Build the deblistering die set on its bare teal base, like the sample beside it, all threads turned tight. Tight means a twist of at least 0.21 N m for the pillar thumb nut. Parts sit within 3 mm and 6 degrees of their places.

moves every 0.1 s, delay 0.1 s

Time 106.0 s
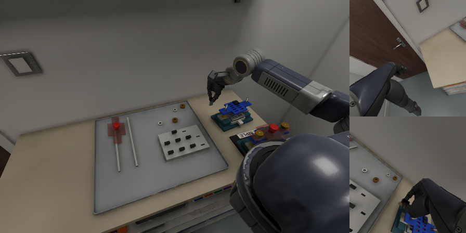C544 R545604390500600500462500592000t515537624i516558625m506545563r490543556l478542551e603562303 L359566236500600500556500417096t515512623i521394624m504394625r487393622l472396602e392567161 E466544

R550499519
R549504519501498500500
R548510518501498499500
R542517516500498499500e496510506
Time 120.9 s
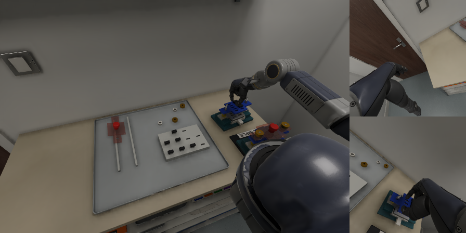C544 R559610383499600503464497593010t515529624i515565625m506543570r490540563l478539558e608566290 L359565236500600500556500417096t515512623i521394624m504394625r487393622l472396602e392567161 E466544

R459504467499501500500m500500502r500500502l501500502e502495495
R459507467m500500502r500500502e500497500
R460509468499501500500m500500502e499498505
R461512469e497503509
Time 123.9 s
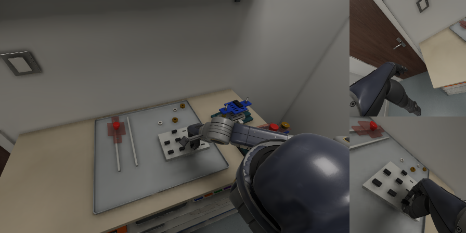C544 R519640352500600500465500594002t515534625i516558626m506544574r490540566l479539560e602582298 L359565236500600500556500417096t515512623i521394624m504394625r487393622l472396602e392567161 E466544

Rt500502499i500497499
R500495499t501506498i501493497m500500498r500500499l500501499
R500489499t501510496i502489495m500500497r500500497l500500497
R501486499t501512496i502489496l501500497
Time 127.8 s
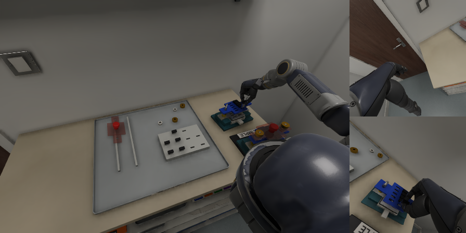C544 R582617398500600500458500591000t515535624i516556625m506545563r490542556l478542551e605569298 L359565236500600500556500417096t515512623i521394624m504394625r487393622l472396602e392567161 E466544

hold
hold
R501500499499501500500
R501500500
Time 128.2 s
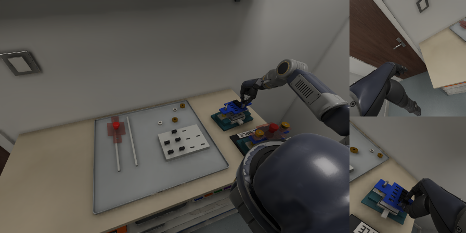C544 R582618398500600500459500591000t516536624i516557625m506545563r490543556l478542551e604569298 L359565236500600500556500417096t515512623i521394624m504394625r487393622l472396602e392567161 E466544

R501500500499501501500
R501501500499502501500e500495501
R500501499498502500500e499496503
R500501499e499499502
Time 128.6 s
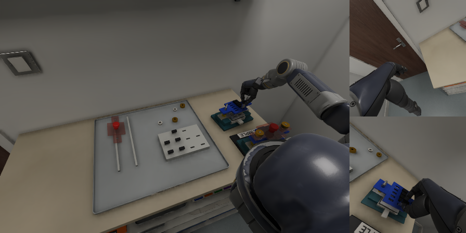C544 R582618398500600498461502592000t516536624i516557625m506545563r490543556l478542551e604568299 L359565236500600500556500417096t515512623i521394624m504394625r487393622l472396602e392567161 E466544

R500503499e499501502
R501505499e500501499
R501505499e500503499
R501505499e500503499
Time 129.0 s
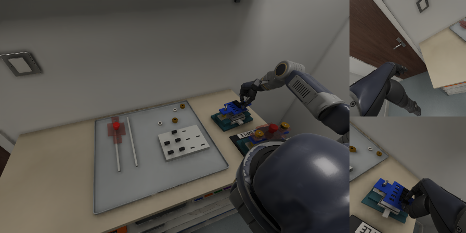C544 R582621398500600497461502592000t516536624i516557625m506545563r490543556l478542551e604569300 L359565236500600500556500417096t515512623i521394624m504394625r487393622l472396602e392567161 E466544

R500504499
R500505499
R500505499
R501504499
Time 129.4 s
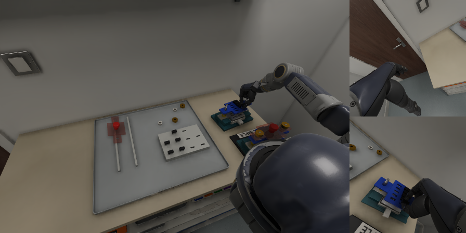C544 R582623398500600497461502592000t516536624i516557625m506545563r490543556l478542551e604570300 L359565236500600500556500417096t515512623i521394624m504394625r487393622l472396602e392567161 E466544

hold
Rt500511497
hold
hold
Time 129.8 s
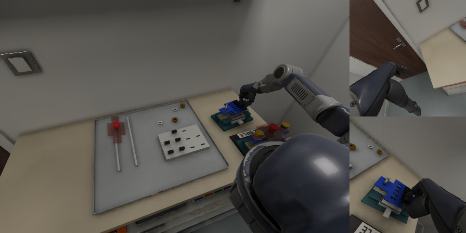C544 R582623398500600497461502592000t515535624i516556625m506545563r490543556l478542551e604571300 L359565236500600500556500417096t515512623i521394624m504394625r487393622l472396602e392567161 E466544

Rt501506498i501495498
Rt501500500i500500501
Rt501498500i500502500
R500499499t501500500i500501500
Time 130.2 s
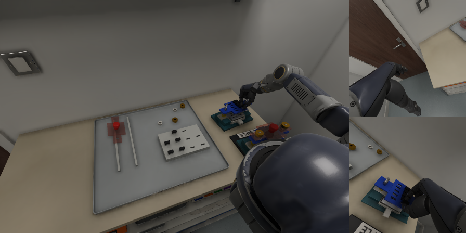C544 R582623398500600497461502592002t515534624i516557626m506545563r490543556l478542551e604571300 L359565236500600500556500417096t515512623i521394624m504394625r487393622l472396602e392567161 E466544

R500492499t501499499i500502499
R498483499t500498500i499503500
R490474496t500494500i499507500m500499504r500499504l500498503
R480470492501501500500t499496500l500499503
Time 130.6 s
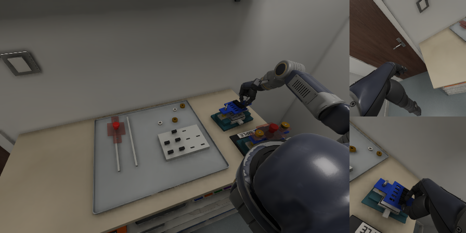C544 R579615397500600497461502592008t516530624i516562625m507544565r490542558l478541552e604568299 L359565236500600500556500417096t515512623i521394624m504394625r487393622l472396602e392567161 E466544

R467475488i499504500m500499508r500498507l501498506e503480496
R457485485500501500500r500500504l500500504e502482497
R452494483500501501500r499501503e500486500
R451500484500501501500m500500502r500500502l500500502
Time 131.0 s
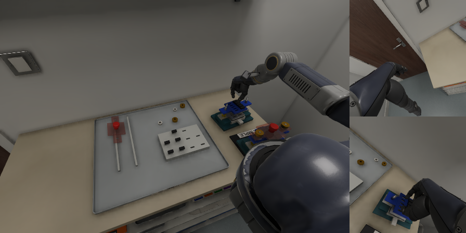C544 R563610392500600498463502593010t515529624i515565625m507543571r490542563l478540557e605560298 L359565236500600500556500417096t515512623i521394624m504394625r487393622l472396602e392567161 E466544

R451504484501501500500m500500502r500500502
R451507483501501500500m500500502
R452508483m500500502r500499501l501500501e493493514
R453510484500501500500e491494518
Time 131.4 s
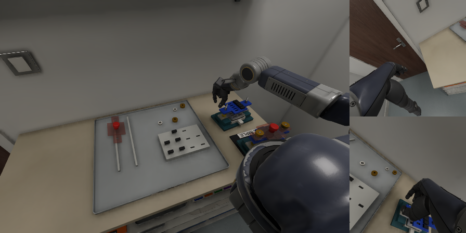C544 R542613385500600499464501593010t515529624i515565625m507543573r490542565l478540558e603557302 L359565236500600500556500417096t515512623i521394624m504394625r487393622l472396602e392567161 E466544

R453512484500502501500r500499501l500499501e488498522
R453514484r500499501l500499501e486501524
R454516484500501500500
R455517485501501500500
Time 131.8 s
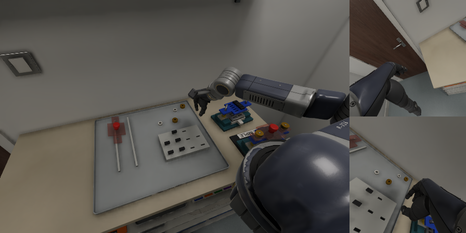C544 R519620378500600499466501594010t515529624i515565625m507543574r490540566l478539559e597557313 L359565236500600500556500417096t515512623i521394624m504394625r487393622l472396602e392567161 E466544

R455518485
R458520485500501500500e474514529 Le500499500
R465519488500502500500e475513525
R474518491e480514518
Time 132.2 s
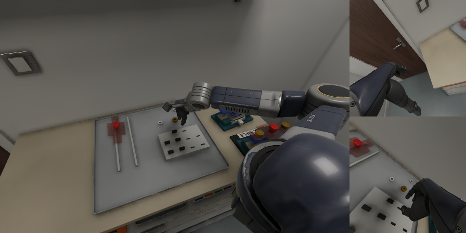C544 R503627373500600500467500594010t515529624i515565625m507543574r490540566l478539559e587564324 L359565235500600500556500417096t515512623i521394624m504394625r487393622l472396602e393567161 E466544

R486517494e487513510
R496515497e496510503
R500508499e498505501
hold
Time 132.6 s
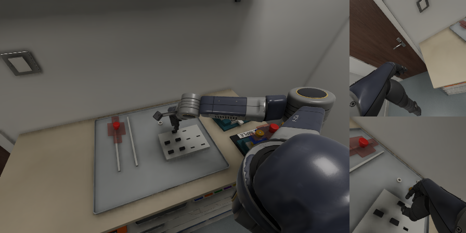C544 R499634371500600500467500595010t515529624i515565625m507543574r490540566l478539559e583568327 L359565235500600500556500417096t515512623i521394624m504394625r487393622l472396602e393567161 E466544

hold
hold
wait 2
R502499500
hold
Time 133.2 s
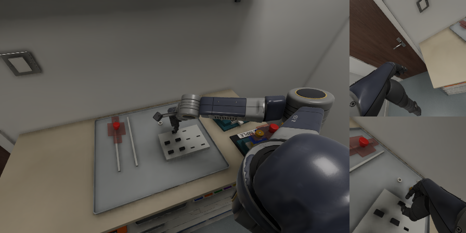C544 R499634372500600500467500595010t515529624i515565625m507543574r490540566l478539559e584568327 L359565235500600500556500417096t515512623i521394624m504394625r487393622l472396602e393567161 E466544

R501500500
R501500500
hold
R501501499
R501507499500499500500
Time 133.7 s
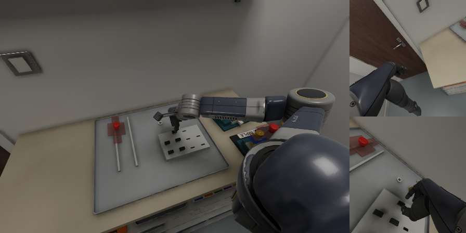C544 R499634372500600500467500595010t515529624i515565625m507543574r490540566l478539559e584568327 L359565235500600500556500417096t515512623i521394624m504394625r487393622l472396602e393567161 E466544

R501514499500498500500
R501515500
R500513499500499500500t500503501i501496500
R500507499i501495500
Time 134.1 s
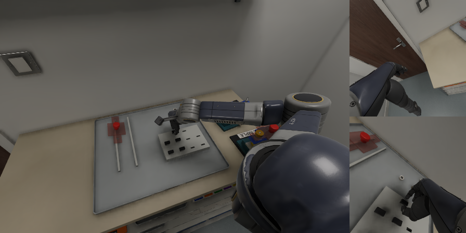C544 R499640372500600500465500594010t515529624i515564625m507543574r490540566l478539559e583572326 L359565235500600500556500417096t515512623i521394624m504394625r487393622l472396602e393567161 E466544

Rt500504500
Rt500505500i500495500
R501499500t500505500i500495500
Rt500504500i500495500
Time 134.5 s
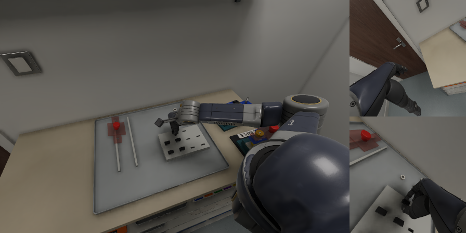C544 R499641372500600500465500594002t515534625i516559626m507543574r490540566l478539559e583572326 L359565235500600500556500417096t515512623i521394624m504394625r487393622l472396602e393567161 E466544

R501498500t500501500i500498500
R501494499t500505498i501495498r500500499
R501489499500499500500t501510496i502491496m500500497r500500497l501500497
R501486499t501512496i502488496e501489501
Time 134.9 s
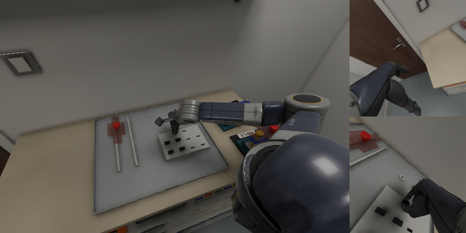C544 R499638372500600500465500594000t515535624i516557625m507543573r490540565l479539559e584571326 L359565235500600500556500417096t515512623i521394624m504394625r487393622l472396602e393567161 E466544

R501486499i502489496m500500497r500500497e501489501
R500491499m500500497r500500497l501501497e500494501
Rm500500497e499499501
Rm500500497r500500497
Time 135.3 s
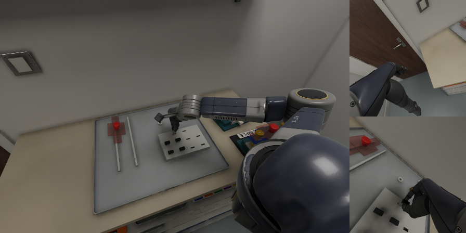C544 R499634372500600500464500593000t515535624i517557625m507543569r490540561l479540555e584568327 L359565235500600500556500417096t515512623i521394624m504394625r487393622l472396602e393567161 E466544

Rm500500497r500500497l500500498
R502498500
R506492502m500500497r500501497l500500498
R512486504
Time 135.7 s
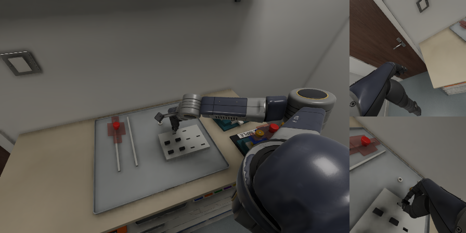C544 R500633372500600500464500593000t515535624i517556625m507543566r491540558l479540553e585567326 L359565235500600500556500417096t515512623i521394624m504394625r487393622l472396602e393567161 E466544

R523482510e515483488
R533480516500499500500m500501498r499501499l500501499e520480482 Le500499500
R541479520e521482477
R545480521500498501500e520485476
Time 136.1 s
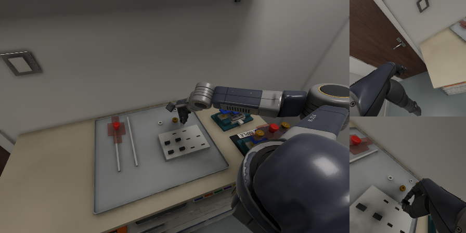C544 R515624380500600500463500593000t515535624i517556625m507544563r490541557l479541552e592560319 L359565235500600500556500417096t515512623i521394624m504394625r487393622l472396602e393567161 E466544

R547481522m500501499r500502499l500501499e518487476
R548482523501499500500
R547484523501498500500
R547485522500498500500
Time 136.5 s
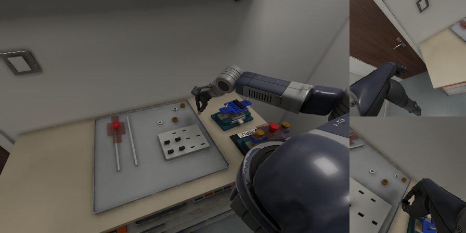C544 R533617389500600500461499592000t515535624i517556625m507545563r490543556l478542551e599556309 L359565236500600500556500417096t515512623i521394624m504394625r487393622l472396602e393566161 E466544

R548488522e507503489
R549489523500499499500e504505494
R549491523500498499500e501508498
R548495522500498500500t502511496e499510502
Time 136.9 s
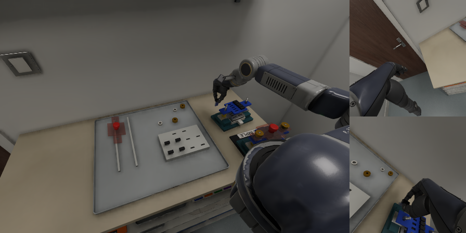C544 R557613400500600500459500591000t515535624i517556625m507545563r490543556l478542551e601559306 L359565236500600500556500417096t515512623i521394624m504394625r487393622l472396602e393566161 E466544

R541501519e498510504
R533506515501499499500e497510505
R519512509501499499500e497511505
R507514503e498509503
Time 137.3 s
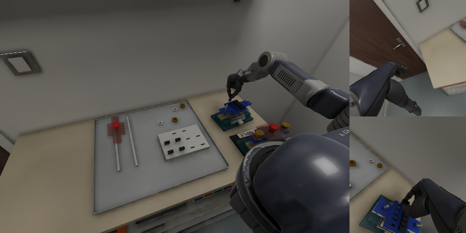C544 R568615406500600500458500591000t516536624i517557625m507545563r490543556l478542551e600564308 L359565236500600500556500417096t515512623i521394624m504394625r487393622l472396602e392566161 E466544

R502509500
R501502499
hold
hold
hold
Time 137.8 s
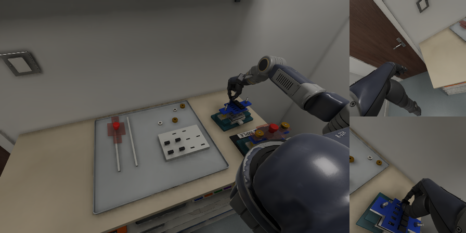C544 R569618406500600500458500591000t516536624i517557625m507545563r490543556l478542551e600566308 L359565236500600500556500417096t515512623i521394624m504394625r487393622l472396602e393567161 E466544

hold
R499499498
hold
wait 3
R500500499501500500500
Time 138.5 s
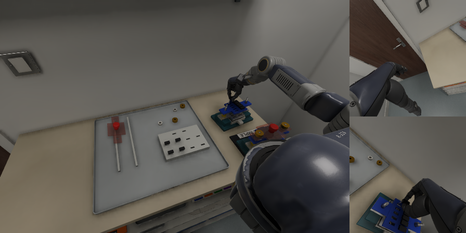C544 R569618406500600500458500591000t516536624i517557625m507545563r490543556l478542551e600566308 L359565236500600500556500417096t515512623i521394624m504394625r487393622l472396602e393567161 E466544

R500500499501501500500
R501500498501502500500
R501500499502501500500
R500501499502501500500
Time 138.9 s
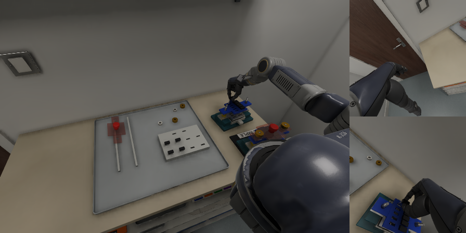C544 R569618406500600502460498591000t516536624i517557625m507545563r490543556l478542551e601566307 L359565236500600500556500417096t515512623i521394624m504394625r487393622l472396602e393567161 E466544

R500502499t503511497
R501503499
R501504499
R500505499
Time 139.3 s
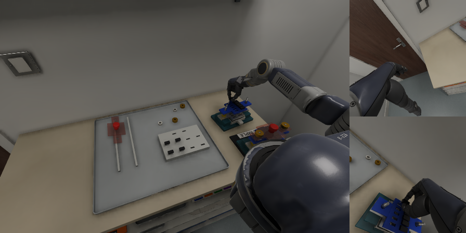C544 R569620406500600503460497592000t517536624i517557625m507545563r490543556l478542551e601567306 L359565236500600500556500417096t515512623i521394624m504394625r487393622l472396602e393567161 E466544

R500505499
R500505499
R500505499
R500505499
